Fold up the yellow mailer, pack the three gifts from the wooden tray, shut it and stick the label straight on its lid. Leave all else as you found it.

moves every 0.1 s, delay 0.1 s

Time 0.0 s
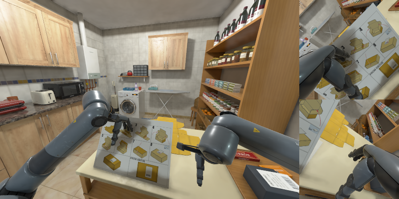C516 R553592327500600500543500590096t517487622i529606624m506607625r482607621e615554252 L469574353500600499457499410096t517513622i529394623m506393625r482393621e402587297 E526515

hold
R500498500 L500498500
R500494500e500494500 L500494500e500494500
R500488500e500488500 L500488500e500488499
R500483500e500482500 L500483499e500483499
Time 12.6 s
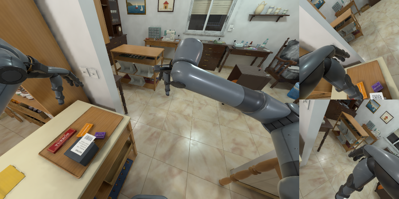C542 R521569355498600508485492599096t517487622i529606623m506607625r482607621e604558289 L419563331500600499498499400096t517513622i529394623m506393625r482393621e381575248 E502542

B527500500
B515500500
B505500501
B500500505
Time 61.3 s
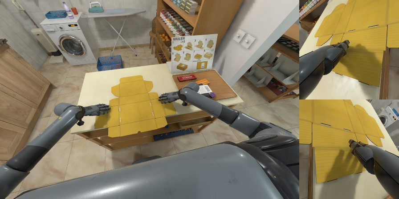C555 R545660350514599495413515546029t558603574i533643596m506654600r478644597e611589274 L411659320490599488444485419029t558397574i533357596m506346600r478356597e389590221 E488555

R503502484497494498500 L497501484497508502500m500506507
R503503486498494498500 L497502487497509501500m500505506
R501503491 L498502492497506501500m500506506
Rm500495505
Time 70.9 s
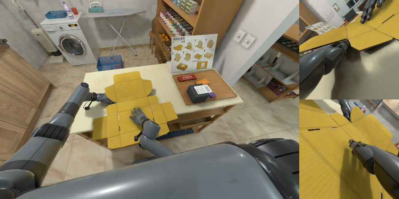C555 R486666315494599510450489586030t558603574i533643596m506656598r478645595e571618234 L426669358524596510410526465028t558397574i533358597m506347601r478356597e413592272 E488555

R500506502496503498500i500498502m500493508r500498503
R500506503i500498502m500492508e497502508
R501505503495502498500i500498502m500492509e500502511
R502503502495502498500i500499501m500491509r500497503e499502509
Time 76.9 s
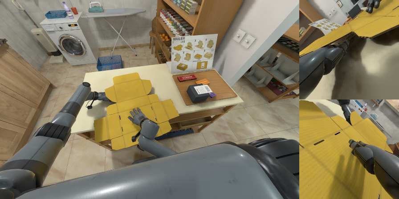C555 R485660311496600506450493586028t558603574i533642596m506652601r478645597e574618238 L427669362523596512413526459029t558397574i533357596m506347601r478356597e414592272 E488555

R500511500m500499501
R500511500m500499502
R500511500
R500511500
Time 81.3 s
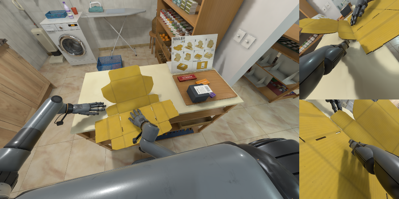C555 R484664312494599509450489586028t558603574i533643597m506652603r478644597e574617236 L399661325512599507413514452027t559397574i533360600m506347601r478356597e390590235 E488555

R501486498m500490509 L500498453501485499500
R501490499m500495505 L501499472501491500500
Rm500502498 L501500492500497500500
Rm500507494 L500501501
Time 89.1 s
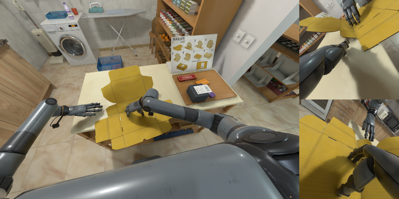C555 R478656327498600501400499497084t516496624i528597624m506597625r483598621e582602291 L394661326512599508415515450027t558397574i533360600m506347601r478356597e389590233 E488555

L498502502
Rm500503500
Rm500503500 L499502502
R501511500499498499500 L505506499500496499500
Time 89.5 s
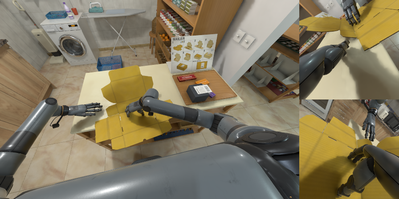C555 R478656327499600501400499497084t516497623i528597624m506597625r483598621e582602291 L394661326512599508415515450027t558397574i533360600m506347601r478356597e389590233 E488555

R504511497499494499500 L514513493500490499500
R506511494499491500500t500511501 L521515489500486499500
R507511492499490500500 L524512489500487499500e502502471
R506511493499492500500t499508501m500499500 L526505490501492499500e500499477
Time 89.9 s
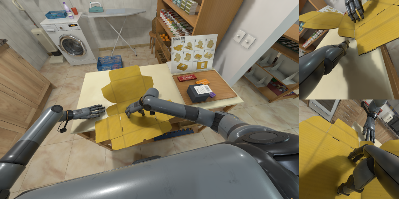C555 R480656326500600501401500488082t517501624i528597624m506601625r483598621e583601292 L402665322512599510424515437027t558397574i533360600m506347601r478356597e390592225 E488555

R505511496t501506501 L525495491501498500500
Rt501504501m500497501 L522487490500504500500
Rt502502501m500496501 L518482487500510500500
Rt503501501m500495501 L518480487500513500500
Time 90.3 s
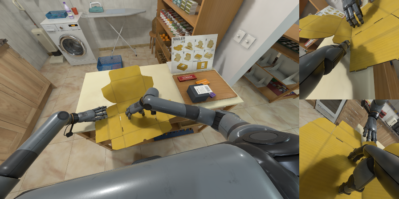C555 R480656325501600502402501483080t515503624i528597624m506601624r483598621e583600293 L412662317512599511424516437027t558397574i533360600m506347601r478356597e390590217 E488555

Rt503500501m500495501 L520481488499514500500i500497495
Rt503499500m500495500 L523485493499514500500
Rt503498500m500495501 L526489500500513500500i501496494
Rt504497499m500494500 L527494507500510499500i501496494
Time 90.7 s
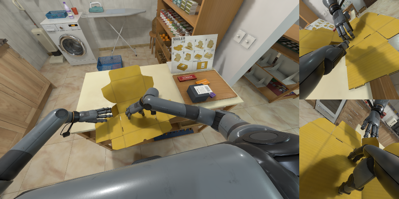C555 R480656325500600502402501483080t515501625i528597624m506599624r483598621e584600293 L421654313513599508413516454027t558397574i533360600m506348601r478356597e388587216 E488555

Rt504497499 L528499511499506499500i500499498m500500501
Rt504496499 L522501511
Rt504496500m500495501 L511501506i500500499m500499500
Rt504495500 Li500500499m500499498
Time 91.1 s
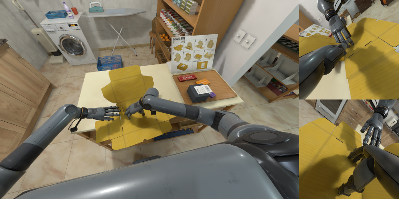C555 R480656325500600502402500482081t516500624i528597624m506598624r483598621e583600293 L431654316515599507409516461026t558397574i533361601m506348603r478356597e389589222 E488555

Rt504495500 Lm500500499
Rt505494500 L500500501i501496495m500499499
R506511499498500500500t504494499 Lm500498496
Rt504495499
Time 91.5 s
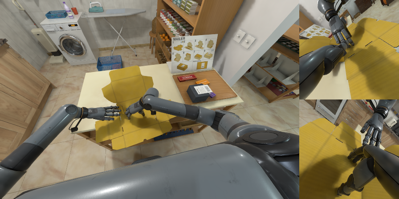C555 R480656325499600502402500482084t517497624i528597624m506597624r483598621e584600293 L431654317515599507410516461026t558397574i533362602m506349604r478356597e389590222 E488555

L502500500m500498496
L502499500m500497495
Lm500497495
Rt502497499 Lm500497494
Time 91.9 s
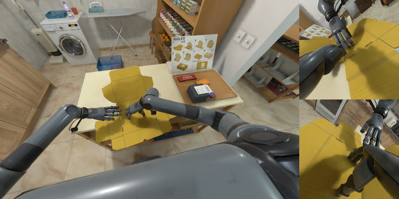C555 R480656325499600501402499482085t518496624i528597624m506597625r483598621e584600293 L431653316515599507410516461026t558397574i533361601m506349604r478356597e389590222 E488555

Lm500497494
L498501500m500497493
R506511499499500499500t501498500 L482502496500499500500
Rm500497501 L465503491500497500500m500500496
Rt501498500 L460505490500497500500m500499497
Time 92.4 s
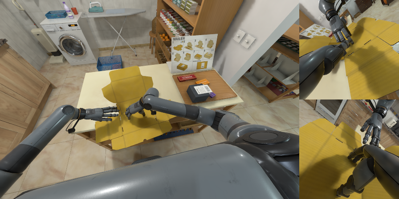C555 R480656325499600501402499482085t518496623i528597624m506597625r483598621e583600293 L426654315515599507410517460027t558397574i533360601m506346598r478356597e388589220 E488555

L465507488500497500500m500498499
Rt500498500 L475504477500497500500
L485498464500498500500m500499501
L491494456500498500500m500502503
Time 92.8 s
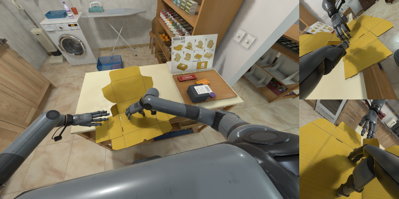C555 R480656324499600501402499482085t518496624i528597624m506597625r483598621e584600293 L412655305515599508412517456028t558397574i533360601m506344597r478356597e387585212 E488555

L495494452m500503505e499473459
R506510499t500498499 L500498452
R506508499 L504503453499501501500
R505504499t500498499 L509508454498502502500
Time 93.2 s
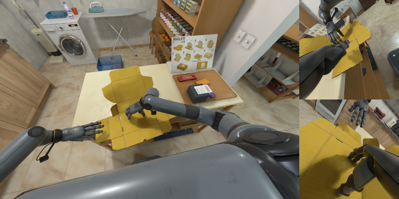C555 R480656325499600501402499482085t518496624i528597624m506598625r483598621e584600293 L411653284515598509413517454027t558397574i533360601m506347601r478356597e387574195 E488555

R505499499 L513511454498503503500
R504493499t499500500 L514513457498503503500
R501489499 L512515462498503502500e507487483
R499492500m500501499 L507517475498503502500
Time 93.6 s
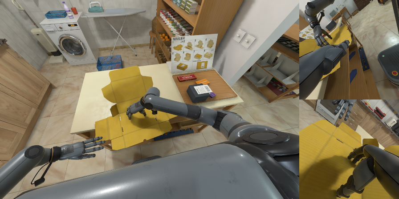C555 R481654324499600500402499482085t517495623i528597624m506595625r483598621e584599293 L416658264511599507410513457027t558397574i533360600m506347602r478356597e392567181 E488555

Rt500501500m500503499 L503519489
L500520500
L499519504
L499511503
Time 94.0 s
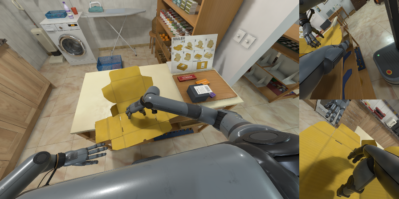C555 R481653324500600500402500482085t517496623i528597624m506597625r483598621e585599293 L417667260510599505409511459027t558397574i533360600m506347602r478356597e393568180 E488555

hold
hold
hold
hold
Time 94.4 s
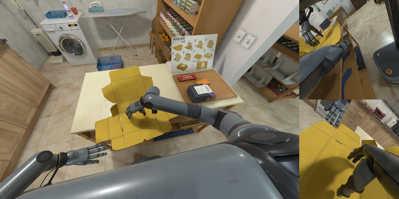C555 R481653324500600500402500482085t517496623i528597624m506597625r483598621e585599293 L417668260510599505409511459027t558397574i533360600m506347602r478356597e393571181 E488555

L500501500
hold
R500501501
hold
hold
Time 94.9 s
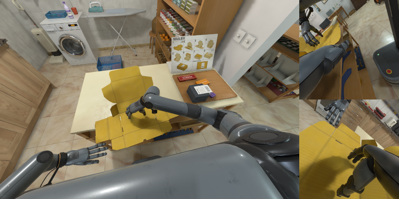C555 R481653324500600500402500482085t517496623i528597624m506597625r483598621e585599293 L417669260510599505409511459027t558397574i533360600m506347602r478356597e393571181 E488555

Li500497496
hold
R500500501500501500500 L499499503
R501500502500503500500 L496499508500502500500
R501500503500504500500 L494499511500503500500
R501500504500505500500 L493499512500503500500
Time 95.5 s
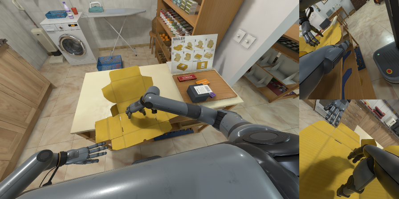C555 R481653325500600500401500484085t517496623i528597624m506597625r483598621e585599293 L416668262510599505409511460027t558397574i533360600m506347602r478356597e393571182 E488555

R500499504500505500500 L494500511500503500500
R500499503500504500500 L494499512500503500500
R501500503500504500500 L494499512500503500500
R501500503500505500500 L494499512500503500500
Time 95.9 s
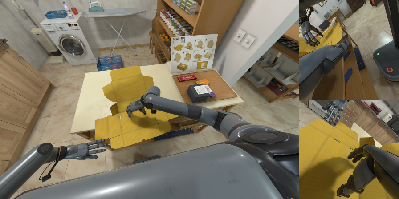C555 R481653326500600500400500491085t517496623i528597624m506597625r483598621e585599292 L413668267510599504407511464027t558397574i533360600m506347602r478356597e391574187 E488555

R501500502500504500500 L494499511500503500500
L494499512500503500500
L494499512500503501500
L494499512500503501500
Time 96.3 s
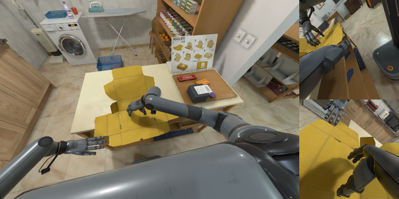C555 R482653327500600500400500496085t517496623i528597624m506597625r483598621e585600291 L411668272510599504406511469027t558397574i533360600m506347602r478356597e389577192 E488555

L495499509
L498500504
hold
hold
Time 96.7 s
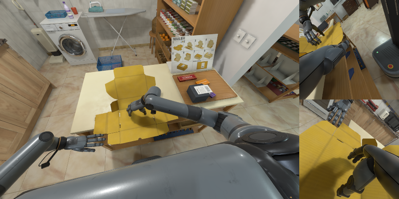C555 R482653327500600500400500496085t517496623i528597624m506597625r483598621e585600291 L409667276510599503405510472027t558397574i533360600m506347602r478356597e389578195 E488555

hold
hold
hold
L500500499
L500500498
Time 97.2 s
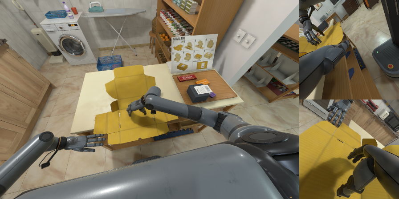C555 R482653327500600500400500496085t517496623i528597624m506597625r483598621e585600291 L409668276510599503405510472027t558397574i533360600m506347602r478356597e389578195 E488555

hold
hold
hold
R496502501 L503507482501500496500
R492504501 L507515465502499492500
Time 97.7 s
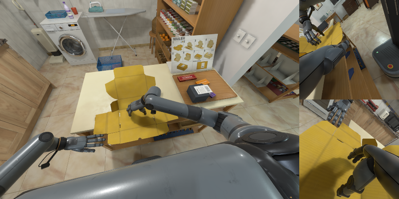C555 R482653327500600500400500496085t517496623i528597624m506597625r483598621e585600291 L409668275510599503405510472027t558397574i533360600m506347602r478356597e389578195 E488555

R492506500 L516520465503499490500
R496508499 L527521476503500490500
R498510500 L538516492502501492500e511513496
R500511501 L546509505501501496500e507512502
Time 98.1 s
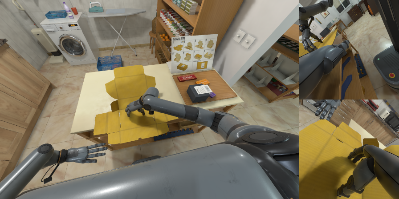C555 R479655328500600500400500496085t517496623i528597624m506597624r483598621e583601292 L417675263523597508407524472027t558397574i533360600m506347602r478356597e395582187 E488555

R502510501 L550505512500502498500e506513505
Rt500501501 L551504514500502499500e506515507
Rm500502501 L551503515500502499500
L547502515
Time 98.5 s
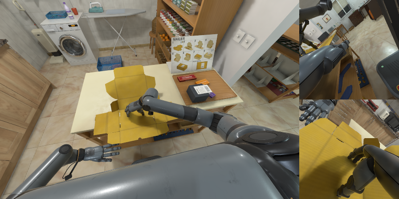C555 R478656328499600501400500496085t517495623i528597624m506596624r483598621e582602292 L438679267527596508408529474027t558397574i533360600m506347602r478356597e398588190 E488555

Rm500503501 L530501510
Rt499502500
Rm500504501
L499500501500501500500
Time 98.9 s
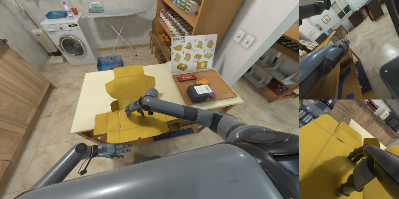C555 R478656328500600501400500496084t517496624i528597624m506596624r483598621e582602292 L451679271528596508408529475027t558397574i533360600m506347602r478356597e400592192 E488555

hold
Rm500504501 L501497501
L505487502500500502500
Rm500505501 L509475504499500504500
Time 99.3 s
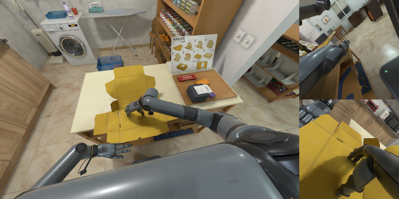C555 R478656328499600501400499496084t517496623i528597624m506596624r483598621e582602292 L451679271528596508407529476027t558397574i533360600m506347602r478356597e400592192 E488555

L508468505499500505500
L504465507499500506500r500499499
Rm500506501 L499466511498500507500
L496468516498500507500
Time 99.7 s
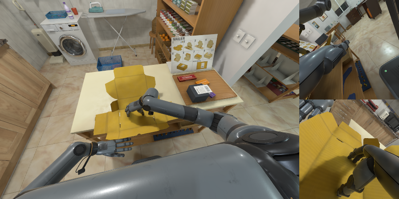C555 R478656328499600501400499496084t517496624i528597624m506597625r483598621e582602292 L453667272521597506406522475027t558397574i533360600m506347602r478356598e396587191 E488555

L494472522499500506500i500500499r500499498
L493477527499500504500r500498498
L493483532499499502500i500500499
L492490535i501496495r500498497
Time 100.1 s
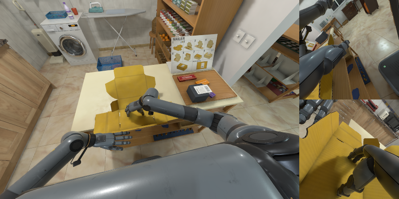C555 R478656328499600501400499496084t517497624i528597624m506598625r483598621e582602292 L451655279513599504404513476027t558397574i533361602m506347602r478357598e391584196 E488555

L492497534r500499498
L493503531
L494506526r500498498
Rm500504500 L495507521
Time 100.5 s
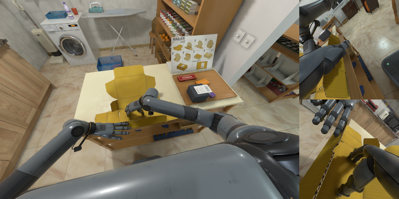C555 R478656328499600501400499496084t517497624i528597624m506598625r483598621e582602292 L448653292512599503404512476027t558397574i533360601m506347602r478356597e391589207 E488555

Rm500503500 L496504514r500498498
Rm500502500 L498502507
Rm500501500
hold
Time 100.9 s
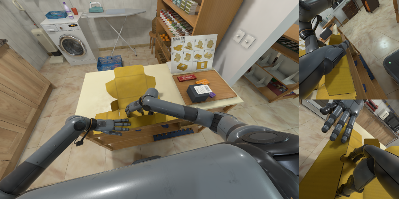C555 R478656328499600501400499496085t516496623i528597624m506599624r483598621e582602292 L447655297512599504404513476027t558397574i533360600m506347602r478354595e391591211 E488555

L497500500
Rm500500501 L489496484r500501501
L480494466
L474497458
